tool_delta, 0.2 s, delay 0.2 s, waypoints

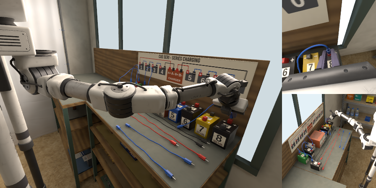R 426 270 535, 57 71 42, 63 -4 -78, 13. Base. Camera 410, 1 33 94, 100 -4 0

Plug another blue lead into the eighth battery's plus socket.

R489499515500499500487 B499500500
